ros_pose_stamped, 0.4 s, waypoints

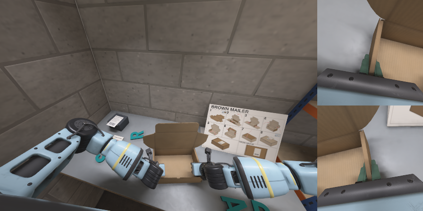R 414 -172 32, 58 9 -81, 14 -99 0, 9. L 374 70 24, 51 7 -86, 15 -99 1, 9. Base. Camera 93 10 660, 81 9 -58, 11 -99 0
right_pose: {position: {x: 0.4139, y: -0.1722, z: 0.0324}, orientation: {x: -0.949, y: -0.068, z: -0.307, w: 0.024}}
right_gripper: {position: 0.0092}
left_pose: {position: {x: 0.3743, y: 0.0700, z: 0.0240}, orientation: {x: -0.961, y: -0.072, z: -0.266, w: 0.015}}
left_gripper: {position: 0.0090}
base: {forward: 0.0000, left: 0.0000, turn_left: 0.000}

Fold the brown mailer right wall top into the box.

right_pose: {position: {x: 0.4145, y: -0.1740, z: 0.0170}, orientation: {x: -0.950, y: -0.072, z: -0.303, w: 0.025}}
right_gripper: {position: 0.0241}
left_pose: {position: {x: 0.3758, y: 0.0715, z: 0.0215}, orientation: {x: -0.958, y: -0.074, z: -0.278, w: 0.012}}
left_gripper: {position: 0.0002}
